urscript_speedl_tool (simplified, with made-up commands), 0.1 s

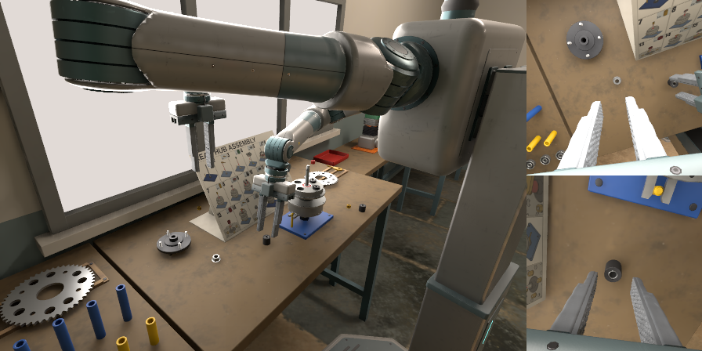R 16 527 784, -12 98 -17, 81 0 -59, 45. L -156 281 718, 0 100 0, 78 0 62, 32. Base. Camera 579, 0 40 92, 100 -1 0

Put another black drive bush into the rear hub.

right: speedl(in_tool([0.008, 0.004, 0.053, 0.00, 0.00, 0.00]), a=5)
right: rq_move(165)
left: speedl(in_tool([0.000, 0.000, 0.000, 0.00, 0.00, 0.00]), a=5)
left: rq_move(192)
set_base([0.000, 0.000, 0.00])
